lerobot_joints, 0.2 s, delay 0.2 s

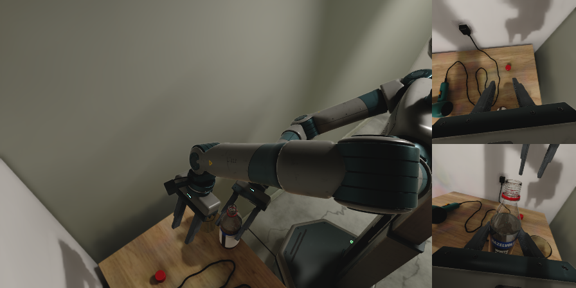R joints 53 -19 -79 81 -139 38 9, 430 504 1072, 8 92 -39, 100 -9 0, 70. L joints -16 135 -10 108 103 -55 100, 502 634 1205, 10 36 -93, 97 -23 2, 48. Torso joints 830. Camera 243 859 1917, 38 -57 -73, -83 -56 0
{"right_j1.pos": 52.5, "right_j2.pos": -19.4, "right_j3.pos": -78.7, "right_j4.pos": 80.8, "right_j5.pos": -139.2, "right_j6.pos": 38.3, "right_j7.pos": 9.4, "right_grip.pos": 55, "left_j1.pos": -15.7, "left_j2.pos": 134.5, "left_j3.pos": -9.5, "left_j4.pos": 107.6, "left_j5.pos": 102.7, "left_j6.pos": -55.1, "left_j7.pos": 99.8, "left_grip.pos": 38, "t1.pos": 829.5}

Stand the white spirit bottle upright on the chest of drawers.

{"right_j1.pos": 52.5, "right_j2.pos": -19.3, "right_j3.pos": -78.7, "right_j4.pos": 80.7, "right_j5.pos": -139.1, "right_j6.pos": 38.3, "right_j7.pos": 9.4, "right_grip.pos": 54, "left_j1.pos": -9.8, "left_j2.pos": 134.4, "left_j3.pos": 0.3, "left_j4.pos": 128.7, "left_j5.pos": 88.0, "left_j6.pos": -68.9, "left_j7.pos": 122.1, "left_grip.pos": 38, "t1.pos": 830.0}
